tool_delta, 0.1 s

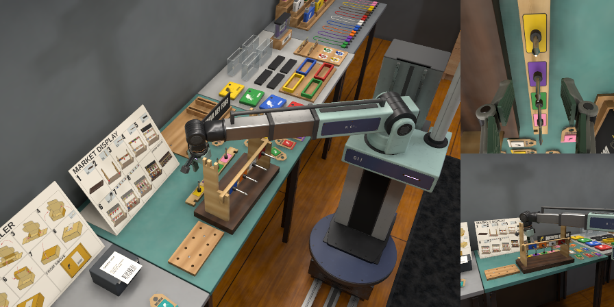R -99 1252 1237, 8 99 15, -87 -1 49, 54. Base. Camera 2148, 0 68 73, 100 0 0

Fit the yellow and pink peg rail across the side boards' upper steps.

R502500514501500500500 B500500500
